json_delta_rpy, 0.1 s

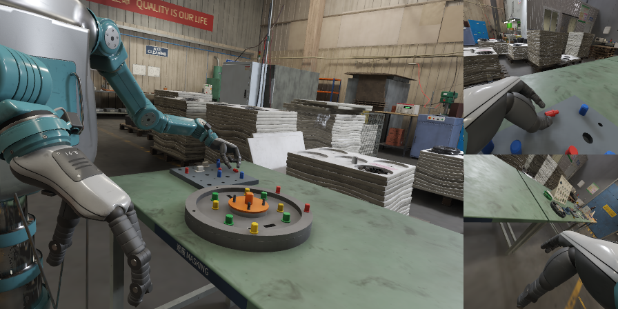R 473 -206 137, 0 0 -100, 100 0 0, 96, tips 15 -12 123, 21 106 124, 4 106 125. L 331 681 42, 52 -48 -71, -68 -73 0, 11, tips 15 -28 124, 15 -65 126, 7 -43 74. Base. Camera 694 -434 342, -31 93 -21, 94 34 9

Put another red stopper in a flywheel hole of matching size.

{"left": {"position": {"x": 2.0, "y": -1.6, "z": -3.0}, "rotation": {"roll": 0.0, "pitch": 0.0, "yaw": -0.6}, "grip": 0.12}}
